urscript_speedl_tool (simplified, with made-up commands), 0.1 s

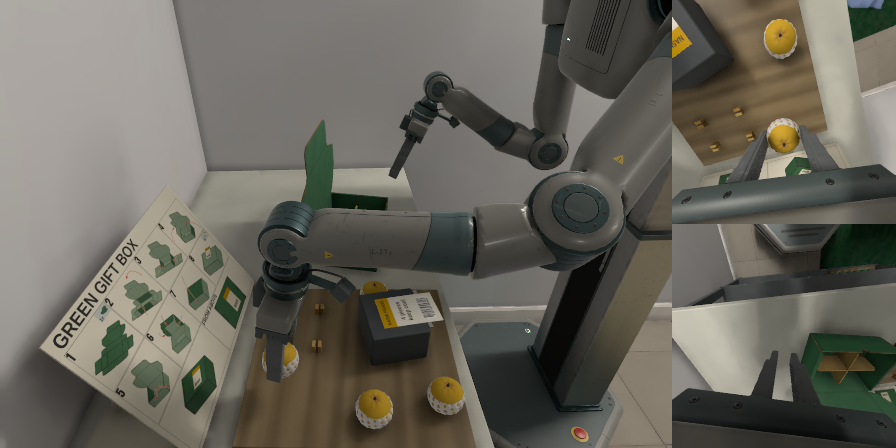R 160 573 1109, -39 92 -8, -20 -17 -96, 22. L -100 582 466, -14 99 3, -20 0 -98, 57. Base. Camera 689, -1 56 83, 100 1 0

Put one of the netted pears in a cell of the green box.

right: speedl(in_tool([0.000, 0.000, 0.000, 0.00, 0.00, 0.00]), a=5)
right: rq_move(211)
left: speedl(in_tool([0.035, -0.193, -0.038, 0.00, 0.00, 0.00]), a=5)
left: rq_move(146)
set_base([0.000, 0.000, 0.00])
